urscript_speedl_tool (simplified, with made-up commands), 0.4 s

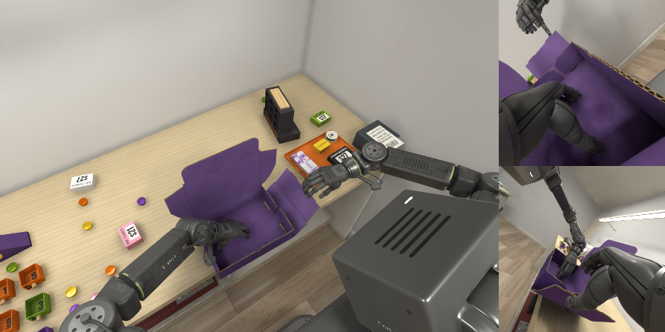R 184 729 457, -55 81 -21, -76 -59 -29, 53, tips 13 6 104, 18 72 105, 3 72 105, -10 72 102, -23 73 92. L -64 852 361, 1 100 2, -87 2 -49, 81, tips 13 9 103, 18 -89 104, 3 -90 105, -11 -90 102, -23 -88 86. Base. Camera 865, -1 79 62, 100 2 0

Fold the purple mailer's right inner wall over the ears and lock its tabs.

right: speedl(in_tool([-0.135, -0.102, 0.013, -0.11, 0.14, -0.19]), a=5)
right: rq_move(81)
right: set_thumb([0.000, 0.000, 0.000])
right: set_index([0.000, 0.000, 0.000])
right: set_middle([0.000, 0.000, 0.000])
right: set_ring([0.000, 0.000, 0.000])
right: set_little([0.000, 0.002, 0.000])
left: speedl(in_tool([0.000, 0.000, 0.000, 0.00, 0.00, 0.00]), a=5)
left: rq_move(0)
left: set_thumb([0.000, 0.000, 0.000])
left: set_index([0.000, 0.000, 0.000])
left: set_middle([0.000, 0.000, 0.000])
left: set_ring([0.000, 0.000, 0.000])
left: set_little([0.000, 0.000, 0.000])
set_base([0.000, 0.000, 0.000])
